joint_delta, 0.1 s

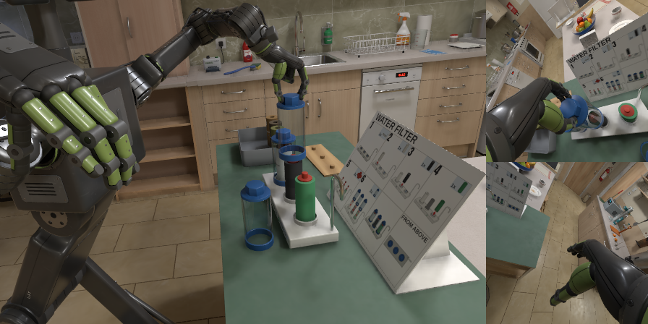R joints 37 111 8 116 112 -88 27, 309 -383 462, 0 0 -100, 100 0 0, 96, tips 15 -12 123, 21 106 124, 4 106 125, -13 107 122, -28 104 102. L joints 130 54 -111 115 79 -91 89, 472 271 348, 1 -1 -100, -84 -54 -1, 38, tips 15 -20 124, 23 -73 125, 5 -73 125, -10 -43 56, -22 -42 51. Torso joints 438. Base. Camera 543 -652 595, -21 88 -42, 98 19 -9

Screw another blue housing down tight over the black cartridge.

L494496498500495498514485t503469491i499517496m500515495r500500500l500500500 B500500500
